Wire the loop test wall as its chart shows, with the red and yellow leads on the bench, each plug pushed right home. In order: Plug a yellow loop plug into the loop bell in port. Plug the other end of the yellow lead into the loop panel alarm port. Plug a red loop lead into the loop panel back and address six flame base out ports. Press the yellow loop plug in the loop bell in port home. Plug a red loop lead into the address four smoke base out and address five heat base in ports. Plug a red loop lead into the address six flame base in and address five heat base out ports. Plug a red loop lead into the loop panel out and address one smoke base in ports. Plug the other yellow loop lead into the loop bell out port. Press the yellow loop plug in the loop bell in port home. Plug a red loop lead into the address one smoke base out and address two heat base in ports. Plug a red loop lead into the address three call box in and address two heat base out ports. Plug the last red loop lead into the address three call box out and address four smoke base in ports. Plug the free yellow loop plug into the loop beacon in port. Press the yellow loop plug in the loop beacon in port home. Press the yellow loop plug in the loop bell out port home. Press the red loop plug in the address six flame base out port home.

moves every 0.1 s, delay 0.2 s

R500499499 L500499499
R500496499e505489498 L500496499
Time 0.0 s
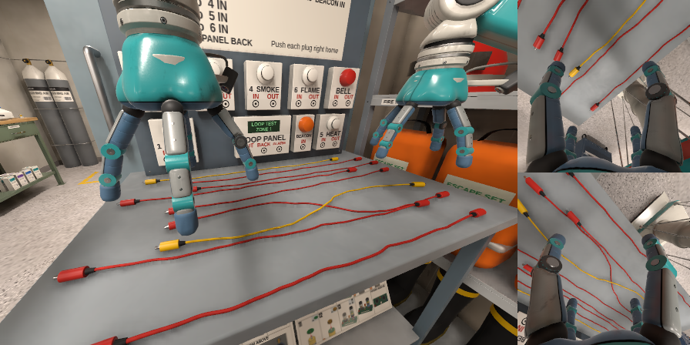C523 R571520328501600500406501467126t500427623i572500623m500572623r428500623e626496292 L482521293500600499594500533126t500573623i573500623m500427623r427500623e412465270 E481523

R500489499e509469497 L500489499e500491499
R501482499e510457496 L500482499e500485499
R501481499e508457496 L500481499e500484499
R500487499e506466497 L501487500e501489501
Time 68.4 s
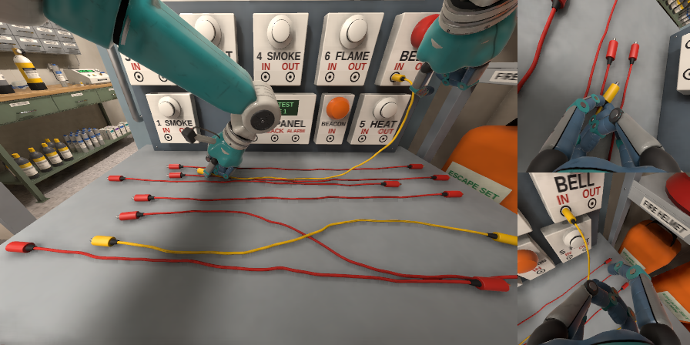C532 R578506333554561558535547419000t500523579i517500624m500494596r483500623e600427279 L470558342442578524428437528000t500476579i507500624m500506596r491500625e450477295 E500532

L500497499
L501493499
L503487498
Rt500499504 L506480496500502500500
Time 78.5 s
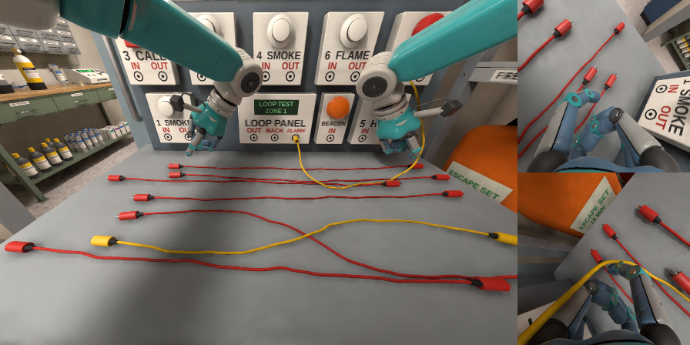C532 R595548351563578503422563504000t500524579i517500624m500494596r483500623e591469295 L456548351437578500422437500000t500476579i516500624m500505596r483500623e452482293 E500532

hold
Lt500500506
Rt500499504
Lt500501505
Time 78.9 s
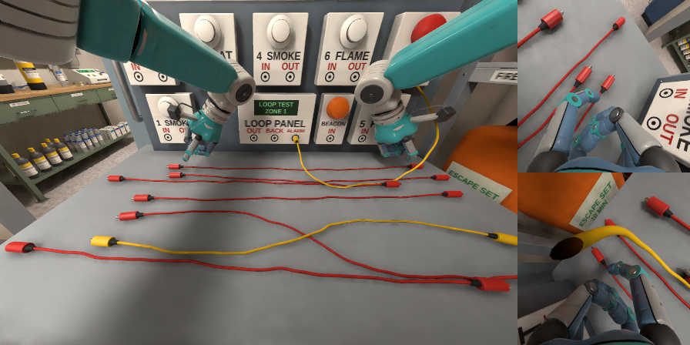C532 R595550352563578504422563503000t500524580i517500624m500495596r483500623e590471295 L454550352437578500422437500000t500476579i516500624m500505596r483500623e453484292 E500532

Lt500501504
hold
Rt500500505 Lm500506490
R502499500 L500500499t500500505m500506490
R507505500t500500506 L496505498
R512513501 L492510498499500501500t500500506
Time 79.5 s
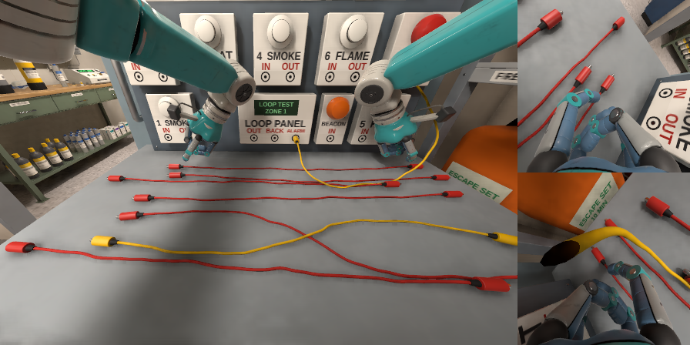C532 R595550352563578504422563503000t500524579i517500624m500494596r483500623e590471295 L454550352437578500422437500000t500477579i516500624m500506596r483500623e454484292 E500532

R515517501 L488513498
R515516501 L489514498
R511513499t500499504 L489511499
R505508499 L493507499t500501505
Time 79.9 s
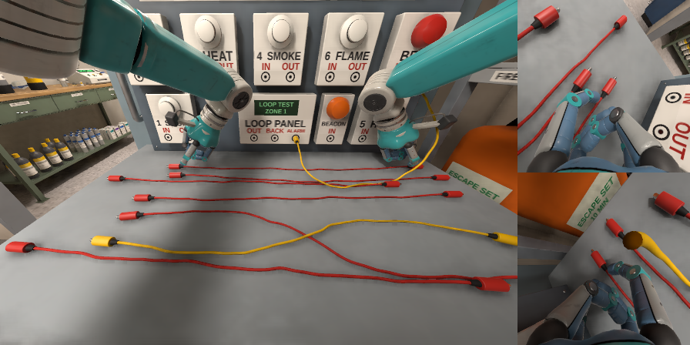C532 R601556353563578504422563504000t500524580i517500624m500495596r483500623e591476294 L451555352437577500423437500000t500476580i516500624m500505596r483500623e452488292 E500532

R502503499 L496502499t500501504
Ri502500500
R500502500t500500505
Ri504500501 Lt500500505
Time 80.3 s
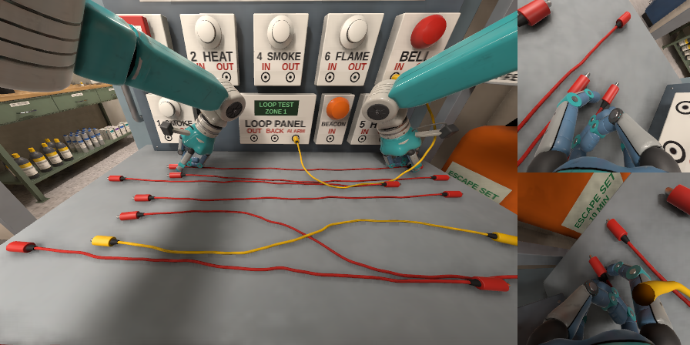C532 R603558353563577504422563504000t500523579i515500623m500495596r483500623e591478295 L448558352437577500423437500000t500476579i516500624m500505596r483500623e451489292 E500532

Rt500500506i504500502
Ri504500503 Lt500500506
Ri503500503
Ri502500503
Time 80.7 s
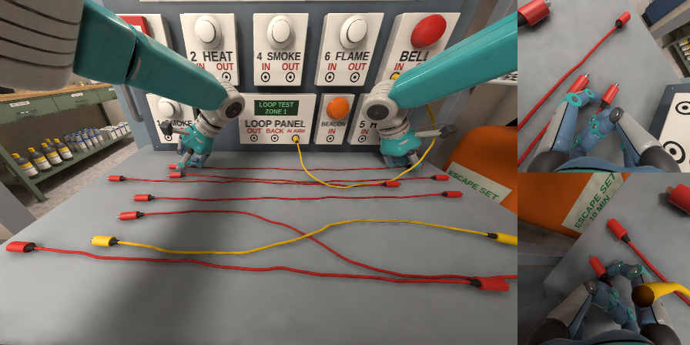C532 R603558354563577504423563504000t500524579i516500622m500494596r483500623e591478294 L448558352437577500423437500000t500476579i516500624m500506596r483500623e451489292 E500532

Rt500499504
R499500499i503500502 Lt500501505
R499498499i504500502 Lt500501504
R499497499i505500501
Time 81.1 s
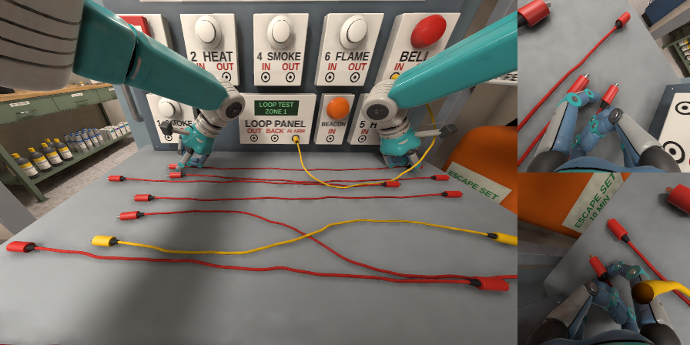C532 R603558354563577504423563503000t500524579i516500624m500495596r483500623e591478295 L448558352437577500423437500000t500476580i516500624m500505596r483500623e451489292 E500532

Rt500500505 L500499499
R499498499i504500499 Lt500500505
Rt500500506i500500499
Ri498500499 Lt500500506i494500500r506500500
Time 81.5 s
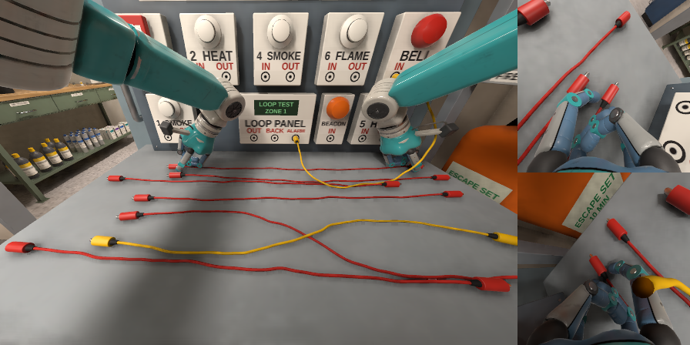C532 R603558353563578504422563503000t500524579i520500625m500494596r483500623e592477294 L448558352437577500423437500000t500477579i516500624m500506596r483500623e451489292 E500532

Ri497500500
Li494500500r506500500
Rt500499504i498500500 Li494500499r507500499
Lt500501504
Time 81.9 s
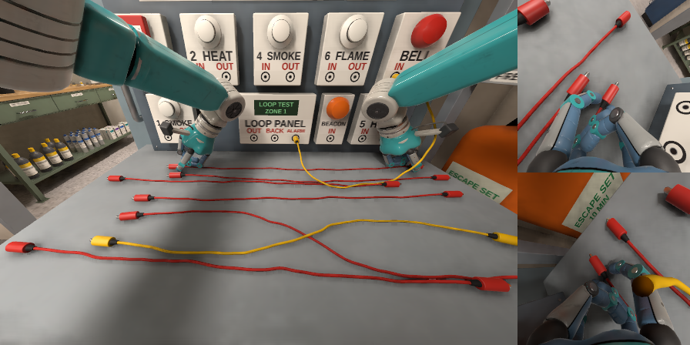C532 R602558353563578504422563504000t500524580i518500624m500495596r483500623e591477294 L448558352437577500423437500000t500476580i511500624m500505596r488500624e451489292 E500532

Lr504500500
Li495500499r505500499
Rt500500505 Li493500498r507500498
Lt500500505i491500497r509500497
